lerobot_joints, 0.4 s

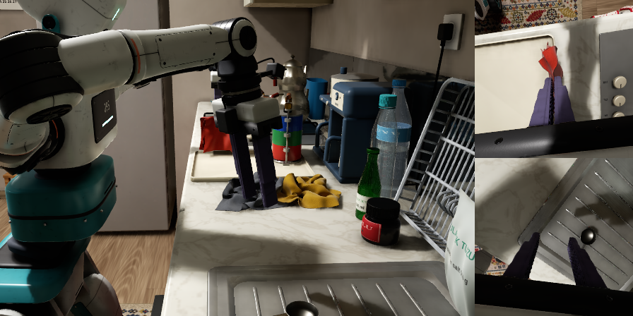R joints 136 54 -117 104 -70 88 14, 463 -285 172, 18 0 -98, 50 -86 9, 50. L joints 112 78 -90 93 90 -113 14, 400 510 144, -1 10 -99, 0 99 10, 4. Torso joints 334. Base. Camera 389 -973 446, 5 96 -29, 100 -5 0
{"right_j1.pos": 135.6, "right_j2.pos": 54.4, "right_j3.pos": -117.2, "right_j4.pos": 104.3, "right_j5.pos": -70.3, "right_j6.pos": 87.7, "right_j7.pos": 14.4, "right_grip.pos": 39, "left_j1.pos": 111.9, "left_j2.pos": 77.8, "left_j3.pos": -89.8, "left_j4.pos": 92.6, "left_j5.pos": 89.7, "left_j6.pos": -113.3, "left_j7.pos": 13.8, "left_grip.pos": 3, "t1.pos": 334.0, "forward.pos": 0.0, "left.pos": 0.0, "turn_left.pos": 0.0}

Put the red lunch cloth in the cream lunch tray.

{"right_j1.pos": 135.6, "right_j2.pos": 54.4, "right_j3.pos": -117.2, "right_j4.pos": 104.3, "right_j5.pos": -70.3, "right_j6.pos": 87.7, "right_j7.pos": 14.4, "right_grip.pos": 39, "left_j1.pos": 113.4, "left_j2.pos": 77.6, "left_j3.pos": -96.6, "left_j4.pos": 101.1, "left_j5.pos": 86.0, "left_j6.pos": -110.0, "left_j7.pos": 20.9, "left_grip.pos": 5, "t1.pos": 334.0, "forward.pos": 0.1, "left.pos": -0.1, "turn_left.pos": 0.0}
